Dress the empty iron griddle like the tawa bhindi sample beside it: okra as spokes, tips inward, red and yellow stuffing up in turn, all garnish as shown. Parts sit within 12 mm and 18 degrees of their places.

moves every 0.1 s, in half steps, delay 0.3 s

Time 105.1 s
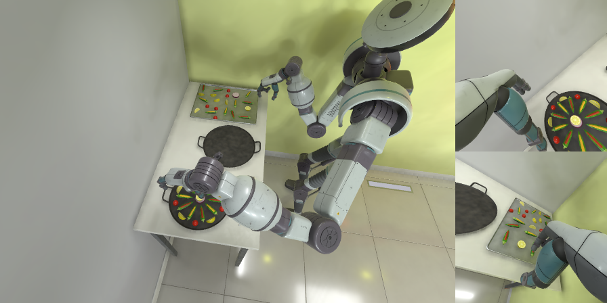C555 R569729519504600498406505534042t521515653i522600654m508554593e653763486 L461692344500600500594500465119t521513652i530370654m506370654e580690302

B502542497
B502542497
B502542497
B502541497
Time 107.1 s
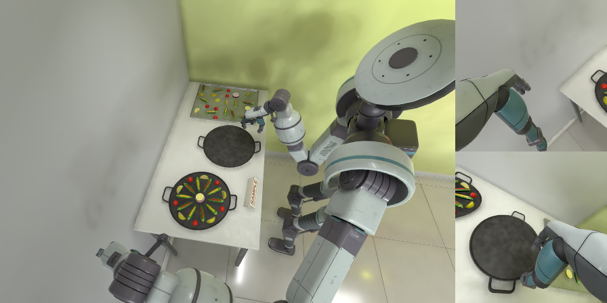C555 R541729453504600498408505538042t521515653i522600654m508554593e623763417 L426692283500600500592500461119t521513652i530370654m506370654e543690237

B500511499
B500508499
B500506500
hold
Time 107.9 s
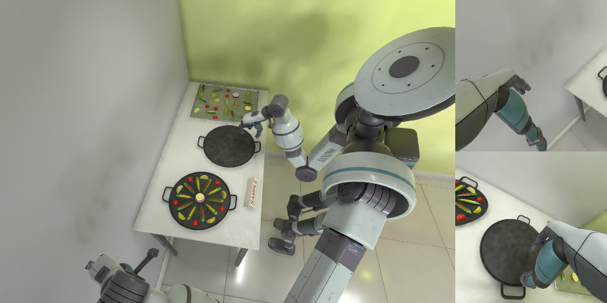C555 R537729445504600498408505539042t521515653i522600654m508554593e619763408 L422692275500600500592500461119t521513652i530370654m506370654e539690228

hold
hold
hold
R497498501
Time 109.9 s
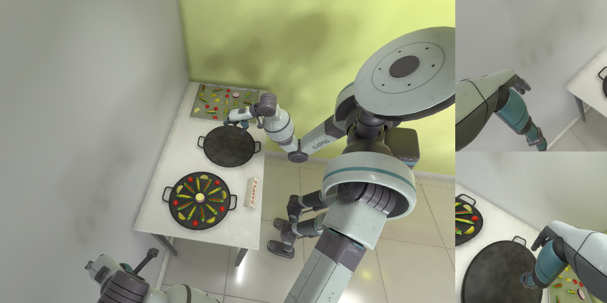C555 R514719443490599508405488530042t521516653i522600654m508554593e611759439 L422692275500600500592500461119t521513652i530370654m506370654e539690228

R456496500503494505500e492458596
R459502503503496505500e496452597
R461508510e497448600
R465514516e501442599
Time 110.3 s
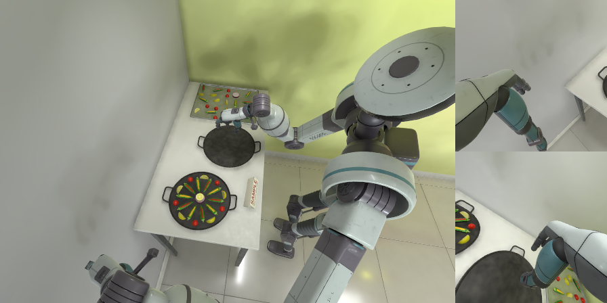C555 R504717442485598512405482525042t521516653i522600654m508554593e608753458 L422692275500600500592500461119t521513652i530370654m506370654e539690228

R469518526500500500500e504436598
R474518534501502498500e509430595
R479524544499506497500e513426595
R483526553497508497500e518422592
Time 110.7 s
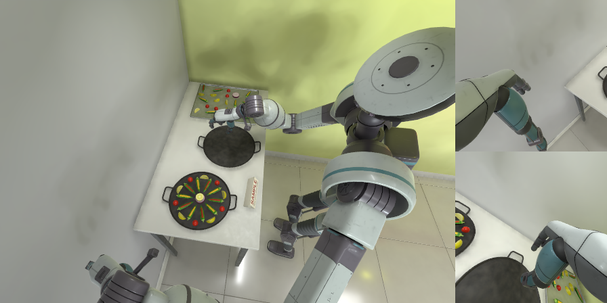C555 R496718444483598514405480523042t521516653i522600654m508554593e606742478 L422692275500600500592500461119t521513652i530370654m506370654e539690228

R488530563495510496500e524420588
R493528573495514496500e528418583
R500528584495516496500e532416578
R506526592495518496500e535416572
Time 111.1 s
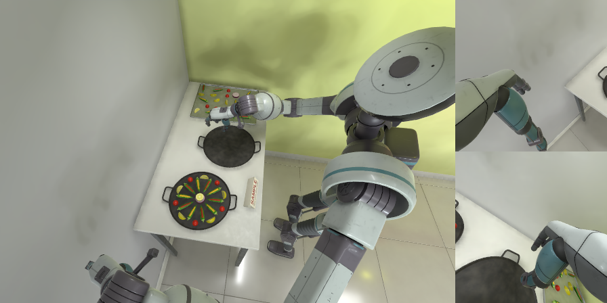C555 R491723452486598515405482527042t521516653i522600654m508554593e608727497 L422692275500600500592500461119t521513652i530370654m506370654e539690228

R510524600495520496500e540416565
R517522604493524496500e544416559
R523516611492526498500e548416553
R529516612492526499500e552422546
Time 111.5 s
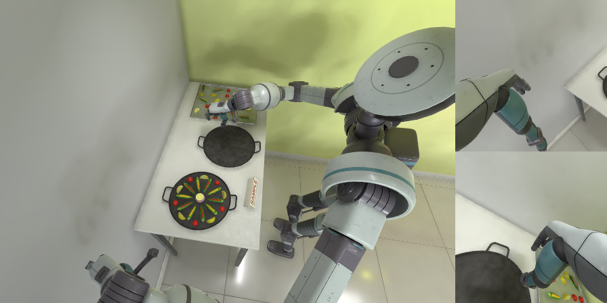C555 R490729469491599514408486538042t521516653i522600654m508554593e613709514 L422692275500600500592500461119t521513652i530370654m506370654e539690228

R532514614492528499500e554426541
R536508615494528500500e553428536
R543504615494528500500e553432530
R546504610493530502500e555438524
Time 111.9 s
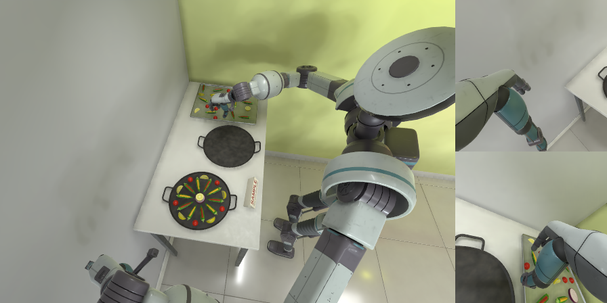C555 R495733491495599510416490554042t521516653i522600654m508554593e623693525 L422692275500600500592500461119t521513652i530370654m506370654e539690228

R547498608492530504500e555440520
R551498603492528504500e554446515
R553498597492528504500e553454513
R551494588494526504500e548458509
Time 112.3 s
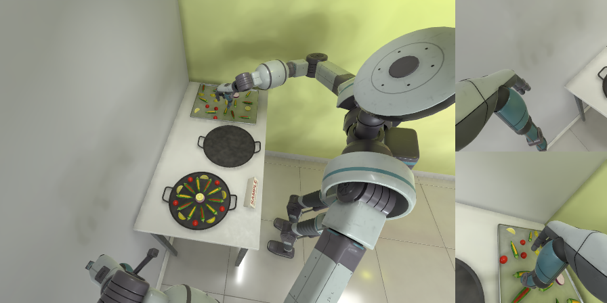C555 R503735515496600506430493571042t521516653i522600654m508554593e634679531 L422692275500600500592500461119t521513652i530370654m506370654e539690228

R549496581494524504500e544462506
R545494574494522504500e541466505
R544496565494522504500e539474502
R542498558497520503500e534478500
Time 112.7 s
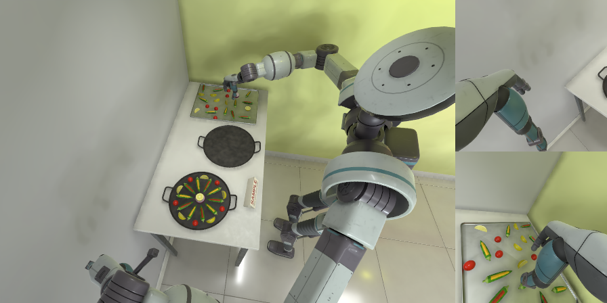C555 R513735535494600501445496584042t521516653i522600654m508554593e645668534 L422692275500600500592500461119t521513652i530370654m506370654e539690228

R535492549499516504500e532480500
R531496542497512503500e525482500
R526502531497510503500e519488500
R517494525499508502500e513488500
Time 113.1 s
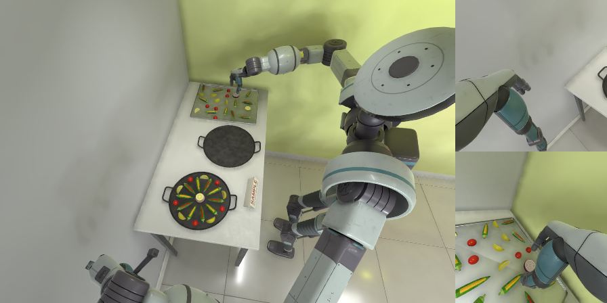C555 R522734549490600498459498591042t521516653i522600654m508554593e653662535 L422692275500600500592500461119t521513652i530370654m506370654e539690228

R511498512500506500500
R504500506
hold
R500500500
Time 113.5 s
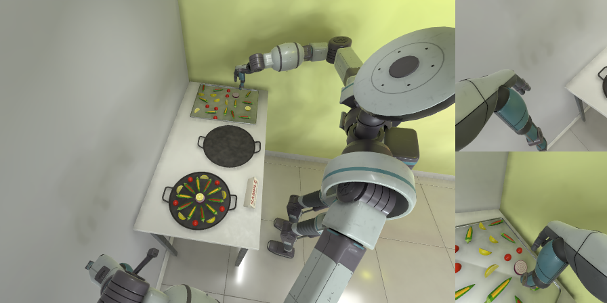C555 R527733556488599498466498594042t521516653i522600654m508554593e657659535 L422692275500600500592500461119t521513652i530370654m506370654e539690228

hold
hold
R503506505t500496500i500504500
R503518511t500495500i500505500
R504542514
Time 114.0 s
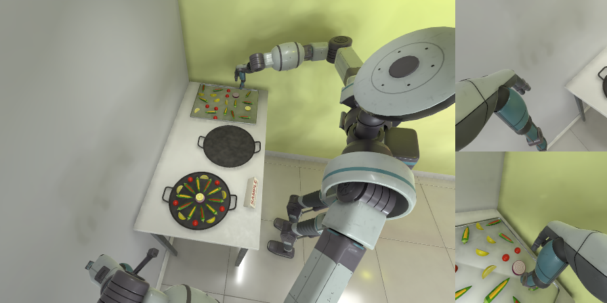C555 R528733557488599498468498595042t521516653i522600654m508554593e658659535 L422692275500600500592500461119t521513652i530370654m506370654e539690228

R503566509
R503574505
R500568500
R498544499499500502500
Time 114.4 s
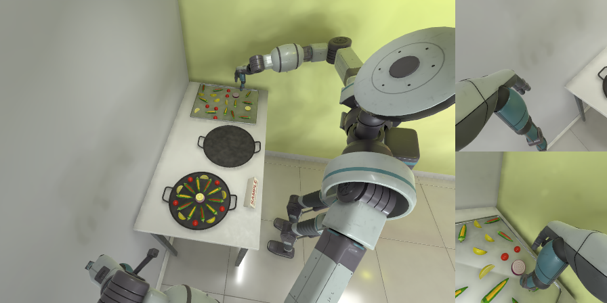C555 R528739559488599498468499595048t521511653i522605654m508554593e657660535 L422692275500600500592500461119t521513652i530370654m506370654e539690228

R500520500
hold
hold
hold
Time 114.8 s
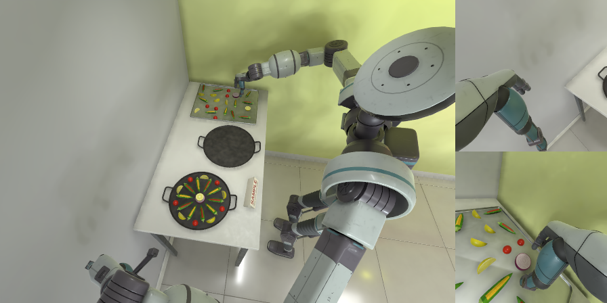C555 R528750560488599497468499595048t521511653i522605654m508554593e655664535 L422692275500600500592500461119t521513652i530370654m506370654e539690228

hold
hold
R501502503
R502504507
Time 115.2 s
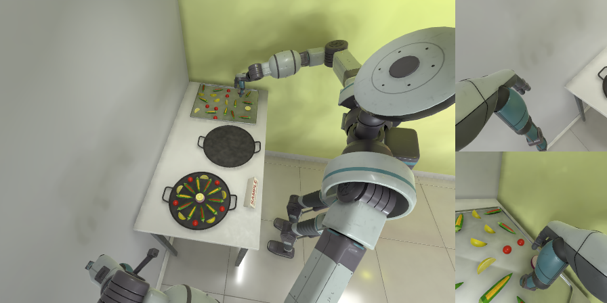C555 R528750559488599497468499595048t521511653i522605654m508554593e655664535 L422692275500600500592500461119t521513652i530370654m506370654e539690228

R503506511
R503506511
R503506511
R501508509
R502508507
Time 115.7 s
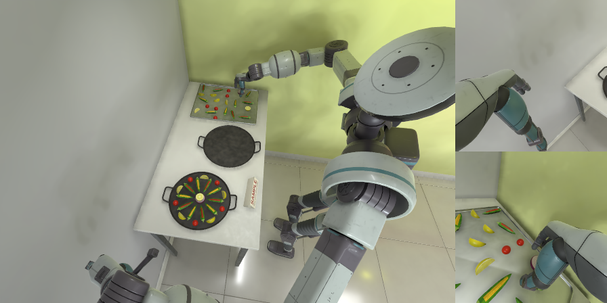C555 R528751561488599497468499595048t521511653i522605654m508554593e656664535 L422692275500600500592500461119t521513652i530370654m506370654e539690228

R502510507
R502508507
R502510507
R500510506
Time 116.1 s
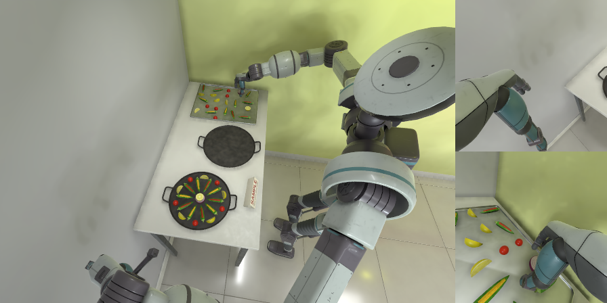C555 R529753563488599497468499595048t521511653i522605654m508554593e656665534 L422692275500600500592500461119t521513652i530370654m506370654e539690228

R499512502
R500512500
R500512500
R500512500
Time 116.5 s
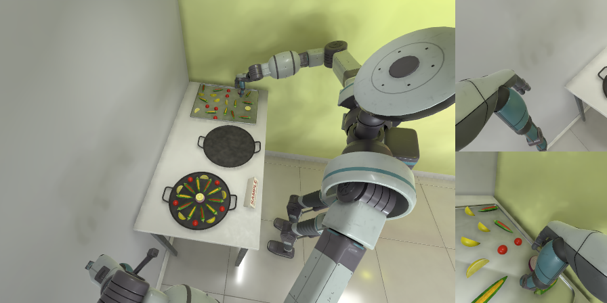C555 R529755564488599497468499595048t521511653i522605654m508554593e655665534 L422692275500600500592500461119t521513652i530370654m506370654e539690228

R500512500
R500512500
R500512500e496498501
R500512500
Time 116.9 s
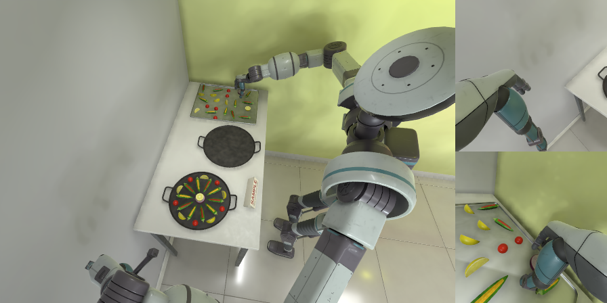C555 R529757564488599497468499595048t521511653i522605654m508554593e655666534 L422692275500600500592500461119t521513652i530370654m506370654e539690228

R500500500
hold
hold
hold
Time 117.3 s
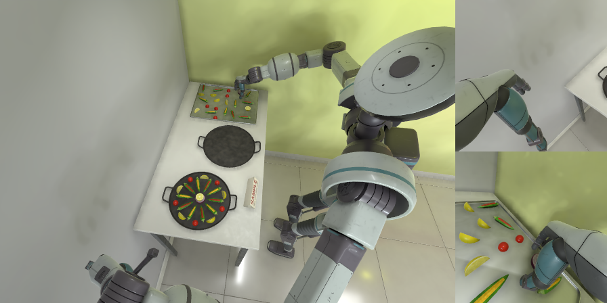C555 R529759564488599497468499595049t521511653i522605654m508554593e654666534 L422692275500600500592500461119t521513652i530370654m506370654e539690228

hold
hold
Rt500503500i500498500
Rt500506500i500495500
R500502500t500506500i500495500
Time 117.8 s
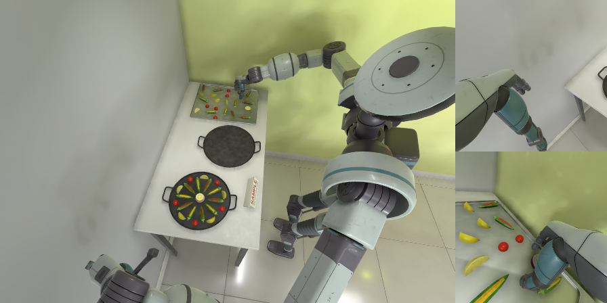C555 R529759564488599497468499595049t521510653i522605654m508554593e654666534 L422692275500600500592500461119t521513652i530370654m506370654e539690228

Rt500505500i500495500
Rt500504500i500495500
Rt500504500i500495500
Rt500504500i500495500
Rt500504500i500495500
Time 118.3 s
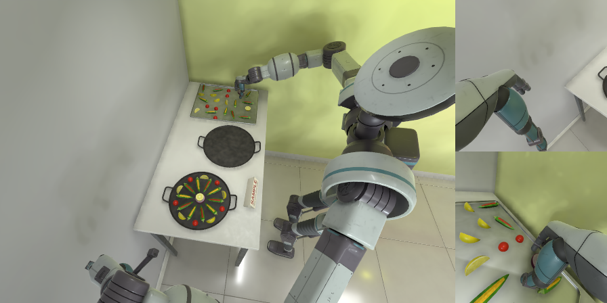C555 R529759564488599497468499595041t521516653i522599654m508554593e654666534 L422692275500600500592500461119t521513652i530370654m506370654e539690228

Rt500504500i500495500
Rt500504500i500495500
Rt500505500i500495500
Rt500505500i500495500
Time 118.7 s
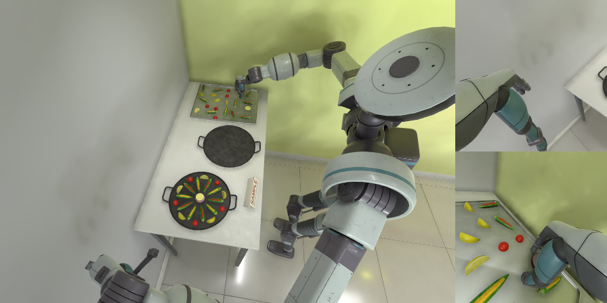C555 R529759564488599497468499595035t521518653i522593655m508554593e654666534 L422692275500600500592500461119t521513652i530370654m506370654e539690228

Rt500505500i500495500
Rt500505500i500495500
Rt500505500i500495500
Rt500505500i500495500
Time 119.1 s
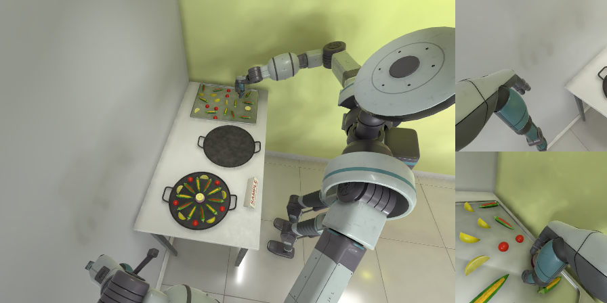C555 R529759564488599497468499595028t521522653i522587655m508554593e654666534 L422692275500600500592500461119t521513652i530370654m506370654e539690228

Rt500506500i500495500
Rt500506500i500495500
Rt500506500i500495500
Rt500506500i500495500
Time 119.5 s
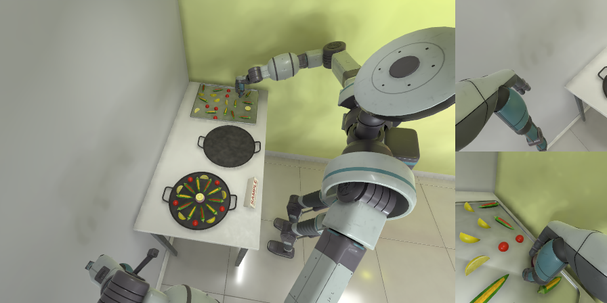C555 R529759564488599497468499595021t521526654i523581655m508554593e654666534 L422692275500600500592500461119t521513652i530370654m506370654e539690228

Rt500507500i501495500
Rt500507500i501494500
Rt500507499i501495500
Rt500507499i500494500
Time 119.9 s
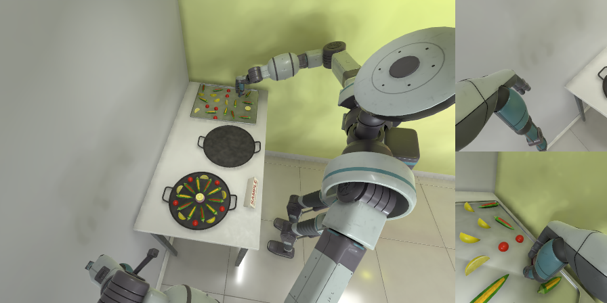C555 R529759564488599497468499595012t521533654i524575655m508554593e654666534 L422692275500600500592500461119t521513652i530370654m506370654e539690228

Rt500506500i500494500
Rt500505500
Rt500505500
Rt500506500i500499500
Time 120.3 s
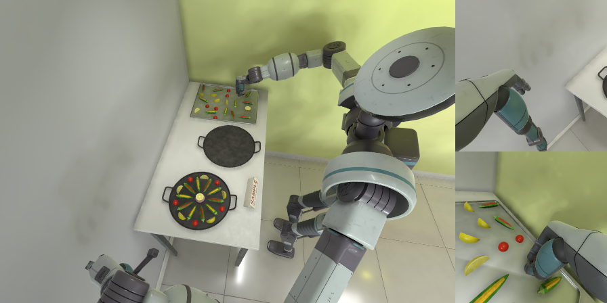C555 R529759564488599497468499595000t521540653i524568656m508554593e654666534 L422692275500600500592500461119t521513652i530370654m506370654e539690228

R499500502t500506500
R500486500t500506500
R501468498502500501500t500503499i500498499
R497446484502498501500m500500499
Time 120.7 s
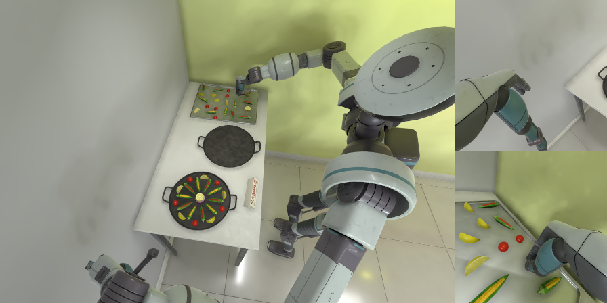C555 R529759564488599497468499595000t521546654i525565655m508554593e654666534 L422692275500600500592500461119t521513652i530370654m506370654e539690228

R493438462500494500500t500502499i500499500
R489450431500488500500t501504499
R485472405500482500500
R481492389501476498500t500505499i500499500
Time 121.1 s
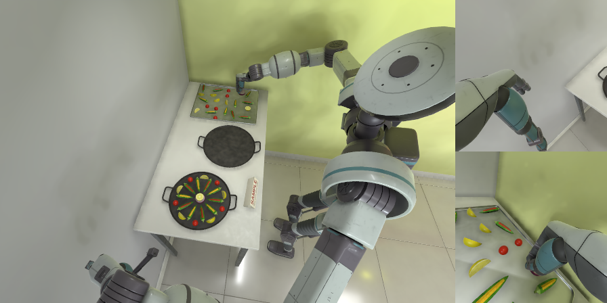C555 R529751562487599498467498594000t521546654i525562654m508554592e656665534 L422692275500600500592500461119t521513652i530370654m506370654e539690228

R480498386499472497500t500505499m500500499
R480502386498468499500i500497499m500500498
R480500386498466499500t501505499i501496499m500500497e489504501
R480500386498464499500m500500496e485504501
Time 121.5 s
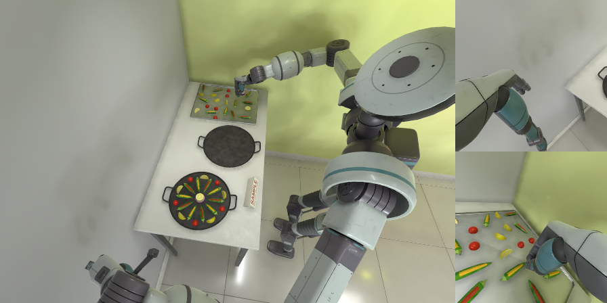C555 R526746542488599497454497589000t521548654i525565655m508554592e657663534 L422692275500600500592500461119t521513652i530370654m506370654e539690228

R480500386498464499500t501504499i501497499e483508501
R480504386498464499500t500501499i500499499m500500499e479508501
R480502386498462499500m500500502
R480502388498462499500t500501499i500502500m500500504
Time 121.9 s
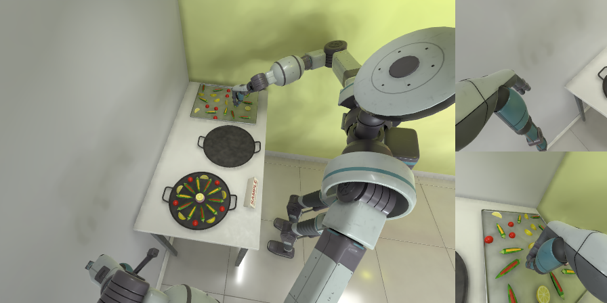C555 R522746518490599494434498575000t521549654i525565655m508555588e655665535 L422692275500600500592500461119t521513652i530370654m506370654e539690228

R480500388497464501500t500503499i500502501
R480500386499464502500i500502500
R480500386500466500500t500504499i500501500e453518497
R480502386498468499500t500505499i500497499m500500498e445518495
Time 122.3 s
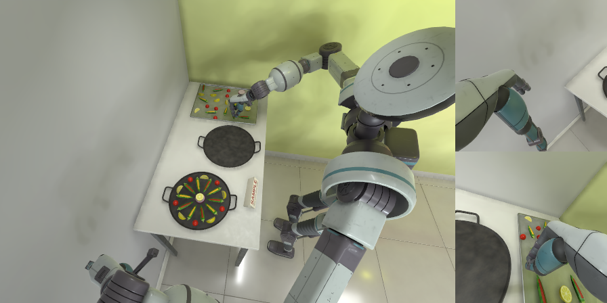C555 R519746495492599492416498555000t521546654i526563655m508554590e649668534 L422692275500600500592500461119t521513652i530370654m506370654e539690228

R480500386498470499500t501505499m500500496e441522493
R483504391498474499500e438528490
R483506398500478500500m500500497e437528488
R484514419500486500500t501503499e447526487
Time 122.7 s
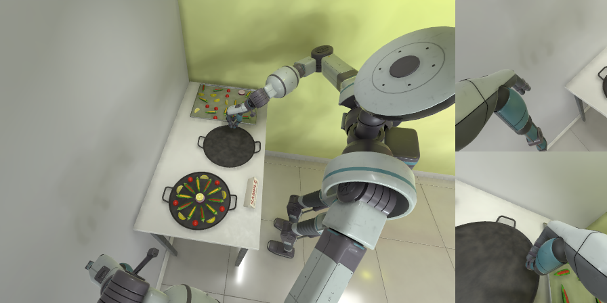C555 R515746471494599490406498533000t521549653i525566655m508555590e639672533 L422692275500600500592500461119t521513652i530370654m506370654e539690228

R491526444498492499500
R497524472498496499500m500500499
R499510491i501497499
hold
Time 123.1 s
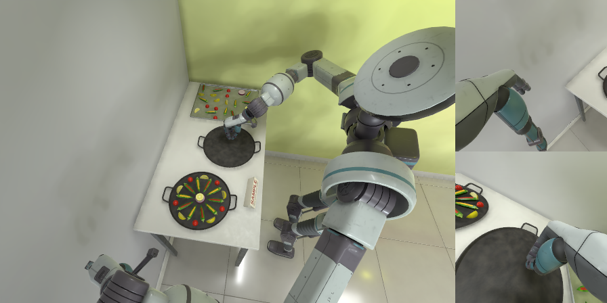C555 R512748452496599490402498520000t521549653i525566655m508555586e627677531 L422692275500600500592500461119t521513652i530370654m506370654e539690228

hold
R503486509500502500500t500503499
R505474523500508500500t500495500i499505501m500500501
R509476545500518500500t500479501i497522502m500500505
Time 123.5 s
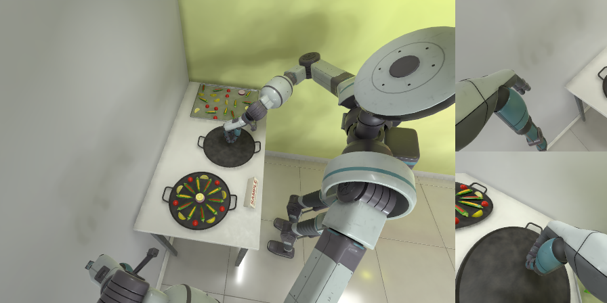C555 R512750449496599489402498519000t521549653i525565655m509555585e624680530 L422692275500600500592500461119t521513652i530370654m506370654e539690228

R516488562500526500500t500471501i496531500m500500507
R516494573500534500500t500473500i497528499e539486510
R516498573500538500500t500484499e532488506
R515500570500540500500m500500501e524492504
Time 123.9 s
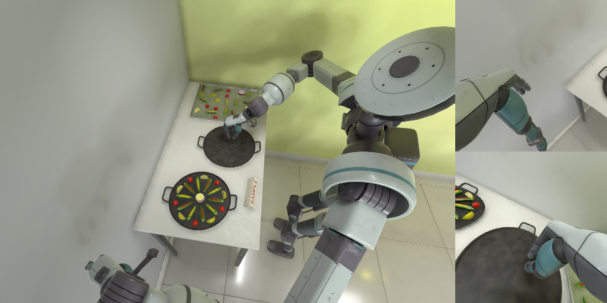C555 R513746456495599489404498527010t521537654i524579657m509554589e627678531 L422692275500600500592500461119t521513652i530370654m506370654e539690228

R514500566500540500500i500501499
R512500561500540500500
R511500558503540499500t501500500
R514502555503540499500t500501500
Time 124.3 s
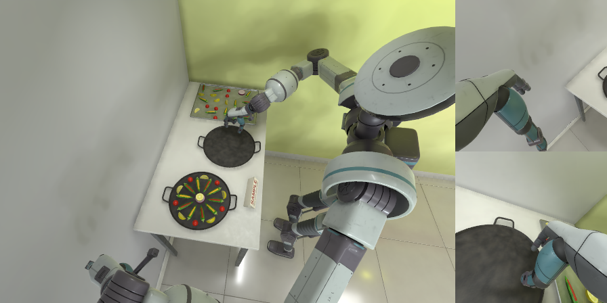C555 R516746471492599490415499552041t521516653i521601655m509554593e635675532 L422692275500600500592500461119t521513652i530370654m506370654e539690228

R512502552501538498500t500501500i500499500
R510500552500538500500
R510500552503540499500e493498502
R511500550503540499500
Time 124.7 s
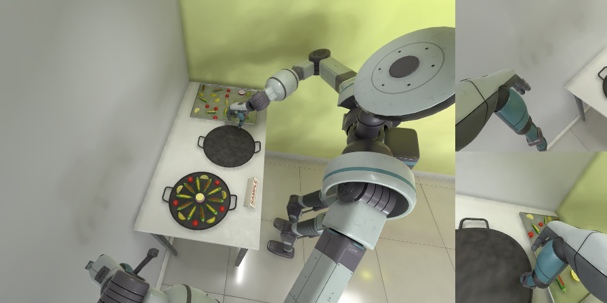C555 R519746483490599493433499574041t521516653i521600655m509554593e637676532 L422692275500600500592500461119t521513652i530370654m506370654e539690228

R509500549501540498500
R510502547501540498500
R510500547501540498500
R510500547502538501500
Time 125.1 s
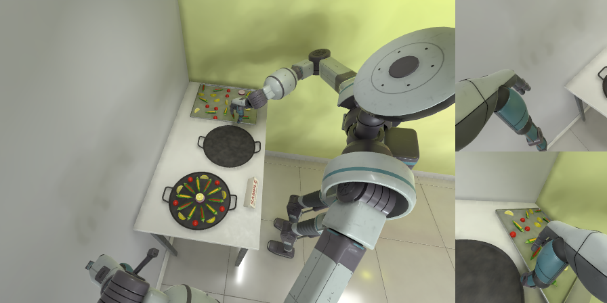C555 R521746494488599496456499590041t521516653i521599655m509554593e637676532 L422692275500600500592500461119t521513652i530370654m506370654e539690228

R510500547502538501500
R510502547501540498500e484502497
R508502547501540498500e482502498
R508500547501540498500e484502499
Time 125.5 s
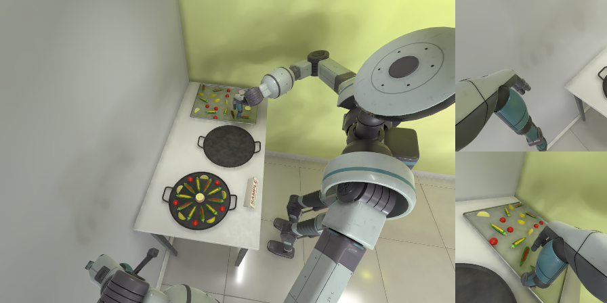C555 R523746504487599499483499599041t521516653i521599655m509554593e635678532 L422692275500600500592500461119t521513652i530370654m506370654e539690228

R510502547501540498500
R509496549502538501500
R510500547500538500500
R510502547501540498500
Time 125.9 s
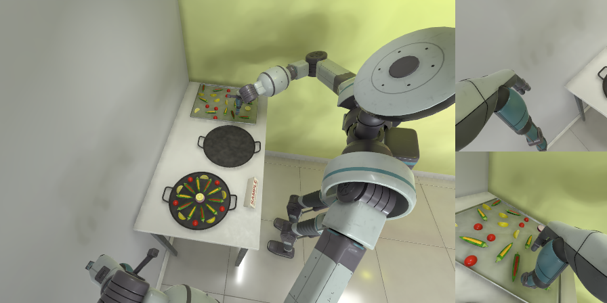C555 R525746514488599502512499599041t521516653i521599655m509554593e633678531 L422692275500600500592500461119t521513652i530370654m506370654e539690228

R509500549501540498500
R510502552501540498500
R510500552500538500500
R510500554502538501500e484500497
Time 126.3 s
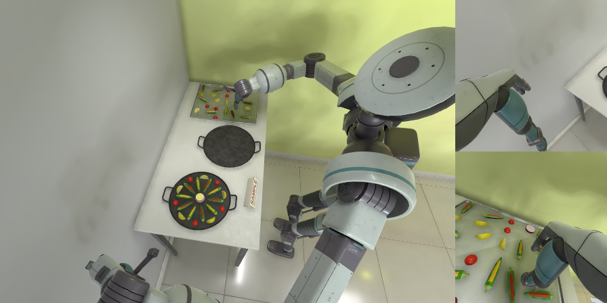C555 R527746524489599505540499592041t521516653i521599655m509554593e630680531 L422692275500600500592500461119t521513652i530370654m506370654e539690228

R511500556503540499500e484498499
R512500559501540498500e482494498
R512502561500538500500e482488503
R511498564500538500500e482476505
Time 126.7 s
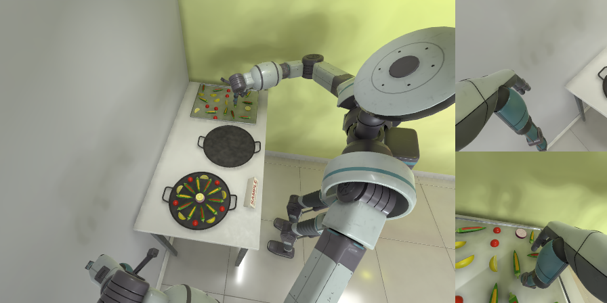C555 R529746536491599508564499577041t521516653i521599655m509554593e627681530 L422692275500600500592500461119t521513652i530370654m506370654e539690228

R514502568501540498500e478478503
R514498572500538500500e479482500
R514502572500534500500e482490498
R513512563502528501500e484498497
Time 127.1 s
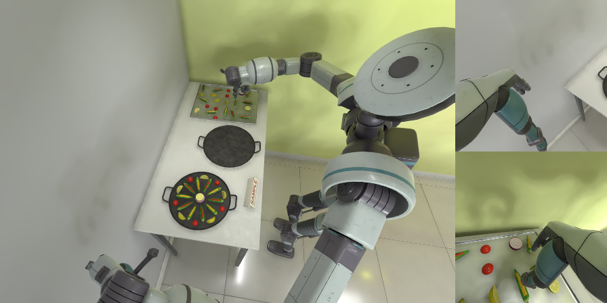C555 R531747549494599510583499556041t521516653i521599655m509554593e624679530 L422692275500600500592500461119t521513652i530370654m506370654e539690228

R511522550503520499500
R505514529
R501504509500502500500
hold
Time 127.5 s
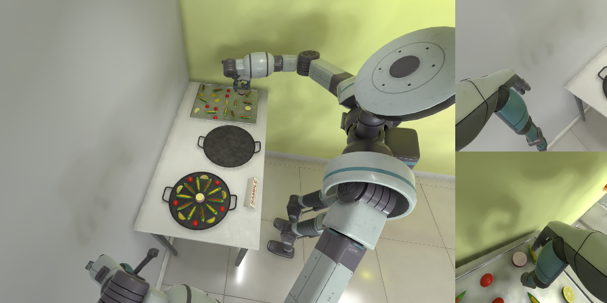C555 R534748562497599511594499535041t521516653i521599655m509554593e620676530 L422692275500600500592500461119t521513652i530370654m506370654e539690228

hold
R506506506502500501500i500501500
R511514512
R512522514
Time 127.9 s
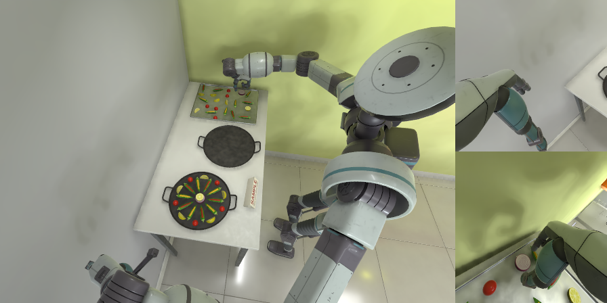C555 R534749565497599511594499533041t521516653i521599655m509554593e619677529 L422692275500600500592500461119t521513652i530370654m506370654e539690228

R509526511
R504528506
R502528501
R501524498
